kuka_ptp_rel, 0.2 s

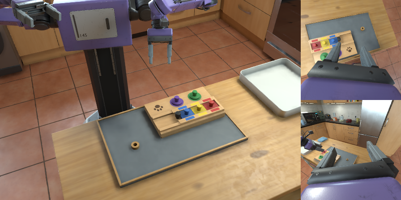R joints 145 80 76 138 -81 -41 -143, 434 -124 480, 74 66 -15, 67 -72 18, 94. L joints 168 84 35 140 60 86 21, 445 263 270, 61 -11 -78, -17 -99 0, 60. Torso joints 687. Camera 1353 145 901, -74 6 -67, 12 99 -4

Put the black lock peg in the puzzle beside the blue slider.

R: PTP_REL {A1 0.06, A2 -0.03, A3 0.03, A4 0.05, A5 -0.02, A6 -0.06, A7 0.12}
L: PTP_REL {A1 -0.47, A2 0.26, A3 0.56, A4 0.06, A5 -0.18, A6 0.27, A7 -0.17}
